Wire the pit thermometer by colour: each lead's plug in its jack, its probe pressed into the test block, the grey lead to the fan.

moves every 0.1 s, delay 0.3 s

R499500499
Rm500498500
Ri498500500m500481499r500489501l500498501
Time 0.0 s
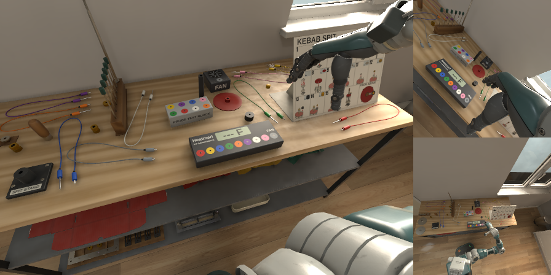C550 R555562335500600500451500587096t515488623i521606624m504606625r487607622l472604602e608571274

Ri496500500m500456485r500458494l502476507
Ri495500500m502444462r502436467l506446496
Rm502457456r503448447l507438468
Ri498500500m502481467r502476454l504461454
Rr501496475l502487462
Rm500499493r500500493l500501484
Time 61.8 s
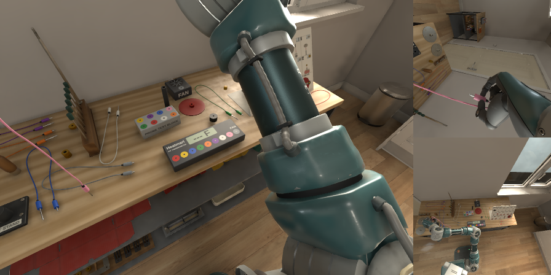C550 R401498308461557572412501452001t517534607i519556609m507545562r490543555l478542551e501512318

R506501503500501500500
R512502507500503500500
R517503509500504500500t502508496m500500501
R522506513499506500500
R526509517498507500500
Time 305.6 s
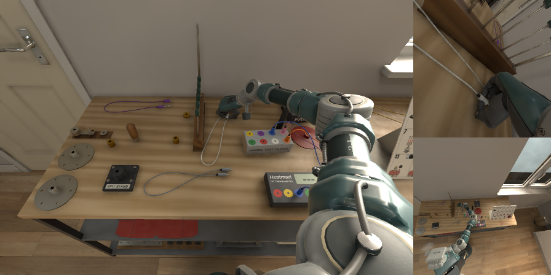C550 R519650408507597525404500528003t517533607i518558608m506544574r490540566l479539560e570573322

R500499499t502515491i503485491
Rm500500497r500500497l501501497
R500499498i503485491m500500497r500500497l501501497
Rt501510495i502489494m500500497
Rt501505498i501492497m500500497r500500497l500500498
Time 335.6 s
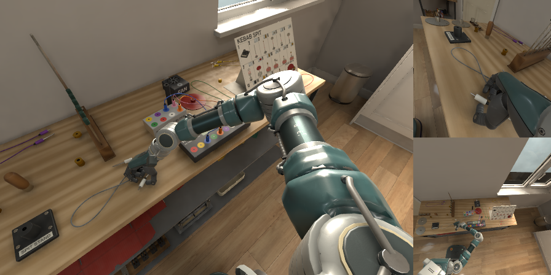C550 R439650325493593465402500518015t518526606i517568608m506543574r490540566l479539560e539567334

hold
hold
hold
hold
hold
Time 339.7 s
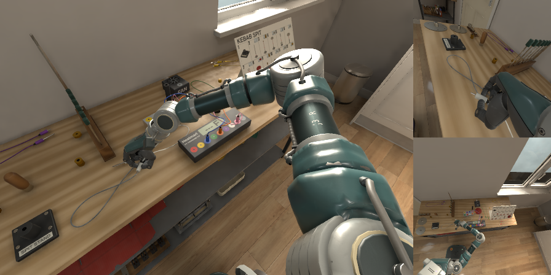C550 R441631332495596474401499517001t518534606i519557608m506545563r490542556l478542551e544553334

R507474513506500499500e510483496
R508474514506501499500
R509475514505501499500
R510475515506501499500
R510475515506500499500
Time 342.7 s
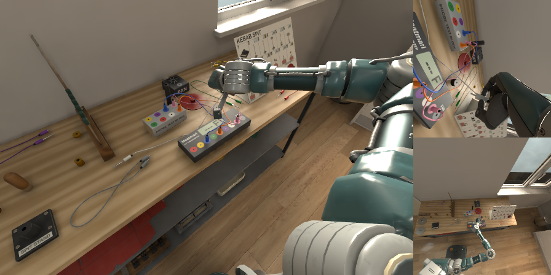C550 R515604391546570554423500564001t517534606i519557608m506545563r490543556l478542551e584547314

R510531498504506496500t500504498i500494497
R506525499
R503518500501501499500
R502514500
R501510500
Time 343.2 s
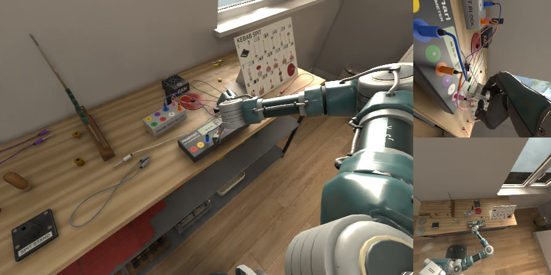C550 R525622390561559552436500576001t518534606i519557607m506545563r490543556l478542551e580554318

R500506500
R500503499t501506497i501492496
hold
hold
hold
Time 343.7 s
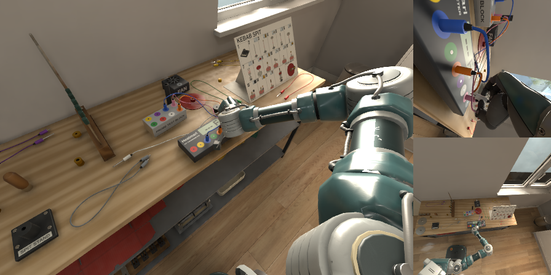C550 R526629391562559552436500577001t517534606i519557608m506545563r490543556l478542551e578557319

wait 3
R500499500
hold
hold
R499499498
hold
hold
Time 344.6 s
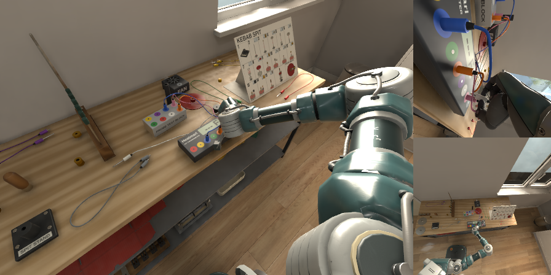C550 R526630391562559552436500577001t517534606i519557608m506545563r490543556l478542551e578557319

R499501498
R498503498
R498504497
R498503497
R498503497
R498503498
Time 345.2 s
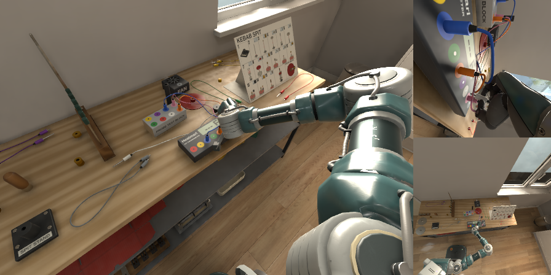C550 R526631391562559552436500577001t517534606i519557608m506545563r490543556l478542551e577557320

R498503498
R498502498
R499501498
R499501498
R499501498
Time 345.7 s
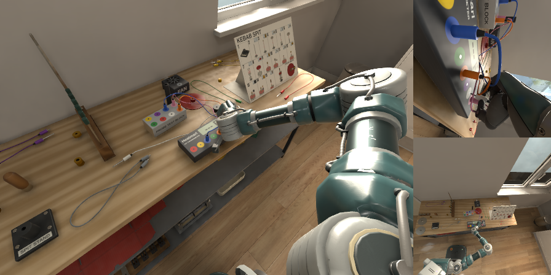C550 R525633390562559552436500577001t517534606i519557608m506545563r490543556l478542551e576558320

R499501498
R499501498
hold
R500501499
R500501499
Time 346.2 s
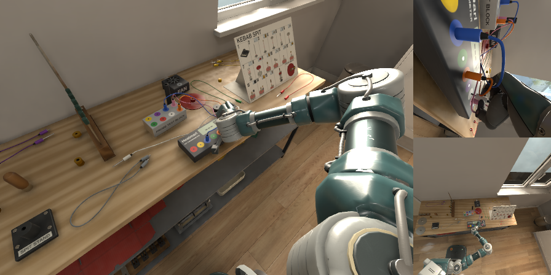C550 R525634390562559552436500577001t517534606i519557608m506545563r490543556l478542551e576558321

hold
R500499499t502508497i502491496
hold
hold
Rt501509496i501491495
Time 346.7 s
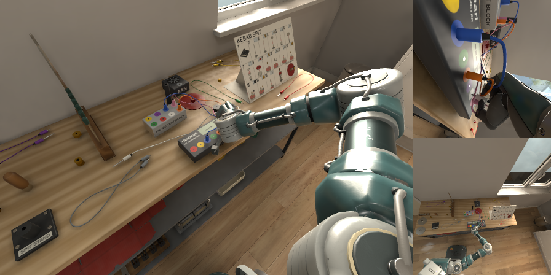C550 R524634390562559552436500577001t517535606i519557608m506545563r490543556l478542551e575558321

hold
hold
Rt502507497i502492496
hold
hold
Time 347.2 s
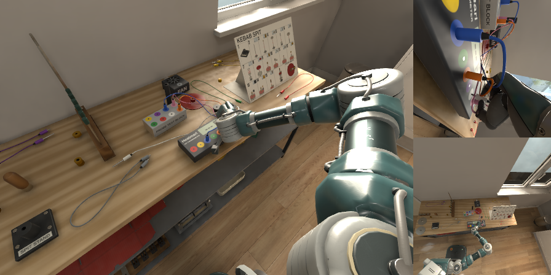C550 R525634390562559552436500577001t517534606i519556608m506545563r490543556l478542551e576558321

Rt501508496i501491495
Rt501510495i501490494
Rt501511495i501488494
Rt501510495i501489494m500501499
Rt502511495i501488494
Rt502513493i501486492
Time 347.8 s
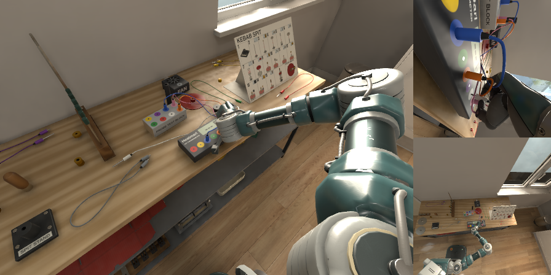C550 R525634390562559552436500577001t517534606i519556608m506545563r490543556l478542551e576558321

R499499498t502510495i502490494r500501499
R498500497t502507497i502492496
R497500496
R497500495t502508496i502491495
R497500494t501510495i501489494
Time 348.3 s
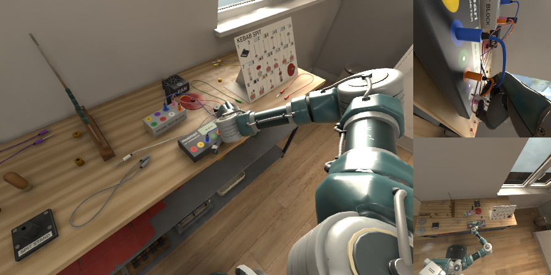C550 R525634390562559552436500577001t517535606i519556608m506545562r490543556l478542551e576558321

R497500494t502512494i502488493
R497501496500500499500t502513493i503487492
R498502497t502515492i503485490
Rt502516491i503484489
hold
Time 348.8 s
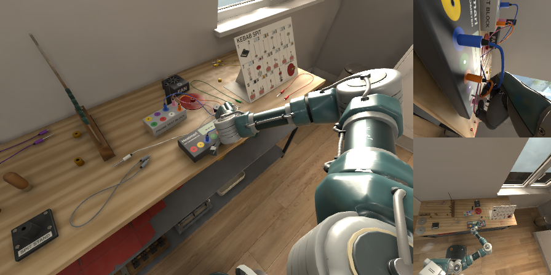C550 R523634388562559552436500577001t517534606i518556609m506545562r490543556l478542551e575559321

Ri503484489
R500501497499500500500
hold
hold
hold
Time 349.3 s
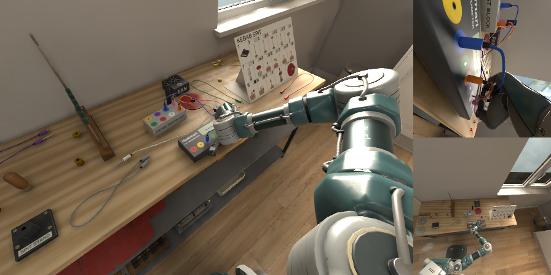C550 R523634388563558552436500577001t517535606i519556609m506545562r490543556l478542551e575559321

R500501497t503519489i504481487m500500501
R500502496t505525483i506476481
R500504496t505526482i506475480
R500506496i506474479
R500508496
R500507497
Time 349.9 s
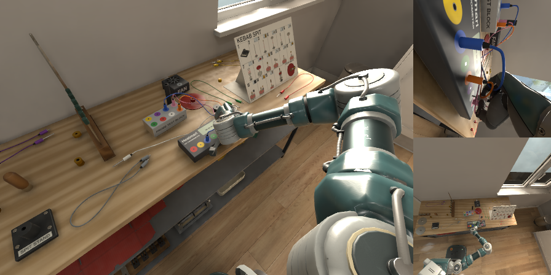C550 R523634388563558551437500577001t517535606i518557609m506545563r490543556l478542551e575559321

R500507496
R501508496
R501508496
R501508497
R501509496
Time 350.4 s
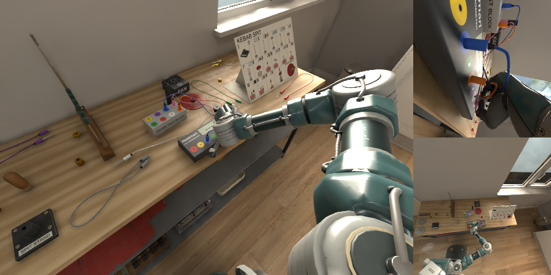C550 R523636388563558552437500577000t516536606i518557609m506545563r490543556l478542551e574560322

R501510496
R501508496
R501509496
R501510496
R501511496
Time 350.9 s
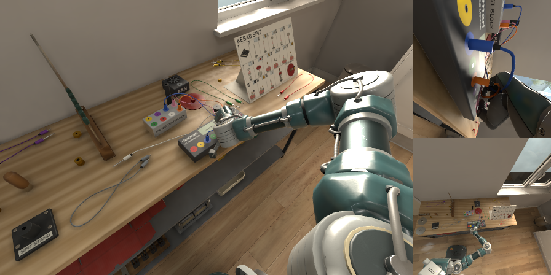C550 R523637388563558552437499577000t515536606i518557609m506546563r490543556l478542551e574560322

R501512496
hold
hold
R502511497
hold
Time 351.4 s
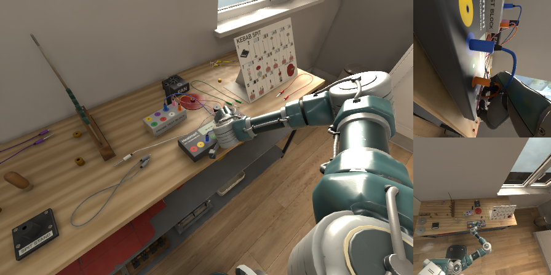C549 R523637389562558552437499577000t515536606i518557609m506546563r490543556l478542551e573561323

hold
R501506497t506523485i506475481m500499500r500499501
R500502498t505511493i503488490m500499504r500498503l501498502
R500501498t503496500i500504497m500500506r500499505l500499504
Rt502490500i499511498m500498508r500498506l500498505
R499500497t502489501i499512499m500499504r500499504l500499504
Rt501491502m500501503r500500502l500500502
R498494498499500501500t501497501i500503501m500500504r500500502l501500502
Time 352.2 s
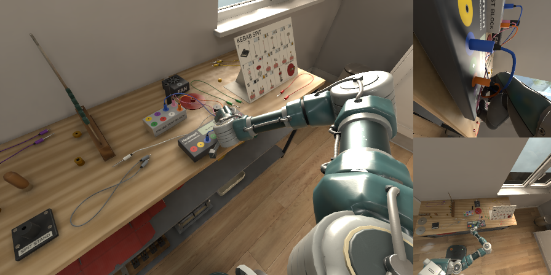C550 R523637388563559551437500577000t515536605i518558608m506544566r490542558l478540553e574560322

R497489498498499503500i500499501r500500502
R494482496496499505500r500500502
R492477494495499507500r500500502l500500502
R485471491492500509500e511486494
R480467489490500511500e509485495
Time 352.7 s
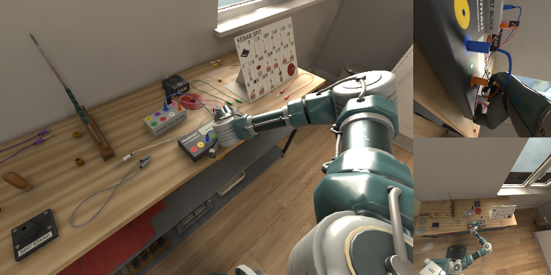C550 R522636387561561550436501577016t518525607i517569608m506544574r490541564l479539558e575560321

R471464486488499514500r500499501e505485495
R467465484487499515500e502487498
R467472485488499514500e497490501
R470481487490499511500
R474488488491499509500
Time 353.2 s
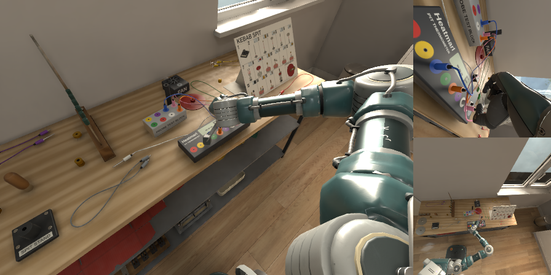C550 R512621382547579540435500576015t518526607i517568608m506543575r490540566l478539560e580552318

R474488489492499509500
R473490489492499509500
R471493489492500509500
R470495488492500509500
R470496488492499509500
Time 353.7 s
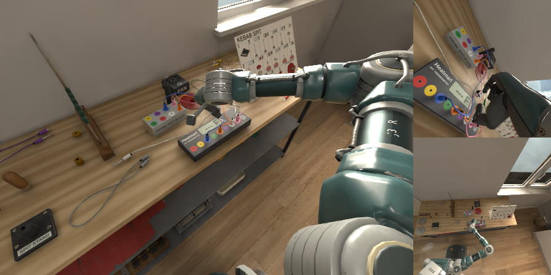C550 R497612375530592526433501574015t518526607i517568608m506543575r490540566l478539560e576549320

R470499488492499509500e488496507
R470501489492499508500e486498508
R470503489492499508500e485500508
R470504489492500509500
R471506490492500509500
